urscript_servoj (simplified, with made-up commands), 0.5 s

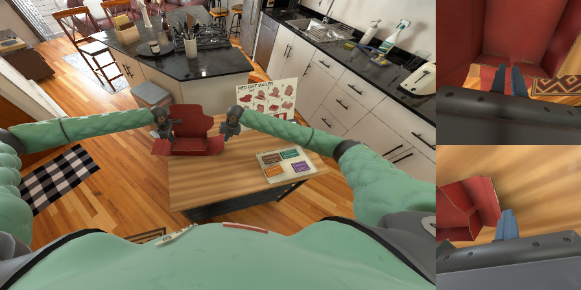R joints 47 38 -69 109 60 -83 67, 664 -76 84, 2 18 -98, -6 -98 -18, 0. L joints 66 53 -92 107 70 -70 -37, 691 256 66, 2 -6 -100, -100 6 -2, 12. Torso joints 829. Base. Head -3 54. Camera 131 -3 778, 58 -3 -82, -5 -100 0
right: servoj([0.8266, 0.6652, -1.2067, 1.9053, 1.0527, -1.4520, 1.1746])
right: rq_move(255)
left: servoj([1.1449, 0.9194, -1.6129, 1.8603, 1.2158, -1.2218, -0.6382])
left: rq_move(226)
set_torso([0.829])
set_base([0.000, 0.000, 0.0000])
set_head([-0.0455, 0.9489])

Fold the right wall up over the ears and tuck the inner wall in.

right: servoj([0.8314, 0.6442, -1.3071, 1.8250, 0.9462, -1.5246, 1.1789])
right: rq_move(254)
left: servoj([1.1317, 0.9059, -1.6245, 1.8371, 1.2202, -1.2204, -0.6496])
left: rq_move(225)
set_torso([0.828])
set_base([0.000, 0.000, 0.0003])
set_head([-0.0434, 0.9460])
